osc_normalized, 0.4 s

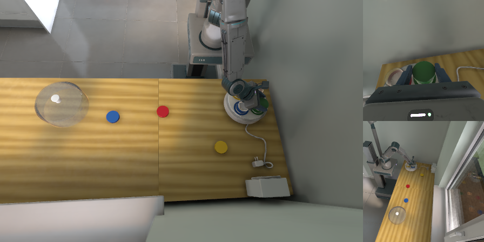R 475 177 112, 9 82 -56, 100 -10 1, 58. Camera 816 -267 827, -34 8 -94, 4 100 8

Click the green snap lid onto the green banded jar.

[0.003, 0.004, -0.033, 0.000, 0.000, 0.000, 0.12]
